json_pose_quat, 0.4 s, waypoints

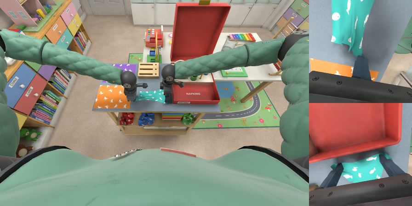R 580 -79 773, 0 0 -100, -100 1 0, 95. L 536 135 773, 1 -1 -100, -100 1 -1, 0. Base. Head 0 60. Camera 128 0 1456, 49 0 -87, 0 -100 0
{"right": {"position": [0.580, -0.079, 0.773], "rotation": [0.001, -0.705, 0.709, 0.001], "gripper": 0.095}, "left": {"position": [0.536, 0.135, 0.773], "rotation": [0.001, -0.704, 0.710, -0.005], "gripper": 0.000}, "base": [0.000, 0.000, 0.000], "head": [0.000, 1.051]}

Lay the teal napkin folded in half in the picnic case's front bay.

{"right": {"position": [0.579, -0.080, 0.770], "rotation": [-0.001, -0.704, 0.710, 0.001], "gripper": 0.096}, "left": {"position": [0.521, 0.136, 0.769], "rotation": [0.002, -0.704, 0.710, 0.003]}, "base": [0.000, -0.001, 0.000]}
